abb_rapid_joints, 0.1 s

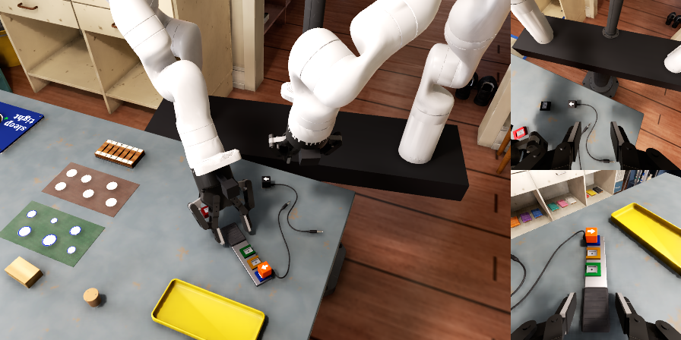R joints -15 38 -49 126 -55 -17 82, 506 -89 27, 45 40 -80, 67 -74 0, 53. L joints 14 37 -31 76 -2 86 124, 388 29 148, -41 -10 -91, -24 97 0, 41. Camera 993 64 728, -68 -14 -72, -20 98 -1
T_ROB_R: MoveAbsJ [-14.6,38.3,-49.4,126.0,-55.1,-17.4,81.9], vmax, fine, tool0;
T_ROB_R: g_MoveTo 53.4;
T_ROB_L: MoveAbsJ [13.5,37.4,-31.3,75.6,-1.7,85.9,124.5], vmax, fine, tool0;
T_ROB_L: g_MoveTo 40.7;

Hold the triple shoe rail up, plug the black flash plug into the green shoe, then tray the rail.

T_ROB_R: MoveAbsJ [-14.6,38.4,-49.4,126.0,-55.0,-17.5,81.7], vmax, fine, tool0;
T_ROB_R: g_MoveTo 13.4;
